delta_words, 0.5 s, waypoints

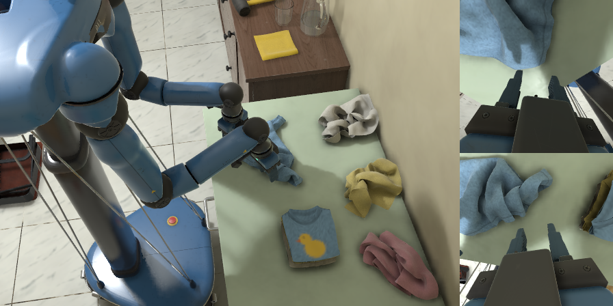R 63 1275 841, 17 98 2, 58 -9 -81, 41. L -46 1307 1001, 0 100 0, -70 0 -71, 50. Base. Camera 2172, -4 81 58, 100 5 0

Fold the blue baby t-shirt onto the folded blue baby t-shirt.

R left 2 away 2 tipnear 1 ccw 7 L left 3 down 2 near 6 ccw 2 B500500500
